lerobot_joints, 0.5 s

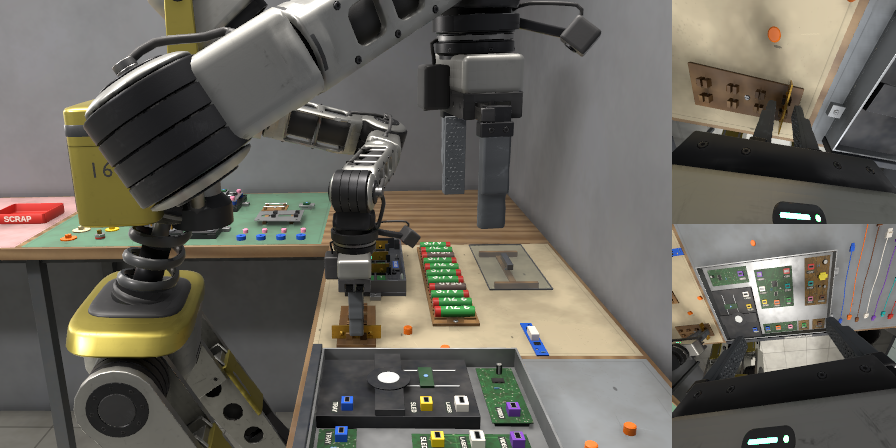R joints 141 81 -111 109 -72 115 -150, 330 -399 315, 0 0 -100, 0 -100 0, 110. L joints 75 7 -100 114 72 -86 102, 260 -37 32, 0 1 -100, -12 -99 -1, 24. Torso joints 375. Base. Camera 177 -937 449, 6 96 -27, 100 -7 -3
{"right_j1.pos": 141.4, "right_j2.pos": 80.7, "right_j3.pos": -111.4, "right_j4.pos": 108.5, "right_j5.pos": -72.2, "right_j6.pos": 115.1, "right_j7.pos": -149.7, "right_grip.pos": 100, "left_j1.pos": 75.2, "left_j2.pos": 6.9, "left_j3.pos": -100.1, "left_j4.pos": 114.3, "left_j5.pos": 71.8, "left_j6.pos": -85.9, "left_j7.pos": 102.3, "left_grip.pos": 21, "t1.pos": 374.8, "forward.pos": 0.0, "left.pos": 0.0, "turn_left.pos": 0.0}

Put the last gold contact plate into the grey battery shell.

{"right_j1.pos": 141.4, "right_j2.pos": 80.6, "right_j3.pos": -111.4, "right_j4.pos": 108.5, "right_j5.pos": -72.2, "right_j6.pos": 115.1, "right_j7.pos": -149.7, "right_grip.pos": 100, "left_j1.pos": 75.4, "left_j2.pos": 7.1, "left_j3.pos": -99.9, "left_j4.pos": 114.8, "left_j5.pos": 71.9, "left_j6.pos": -86.0, "left_j7.pos": 102.6, "left_grip.pos": 0, "t1.pos": 374.8, "forward.pos": -0.2, "left.pos": 0.0, "turn_left.pos": 0.0}
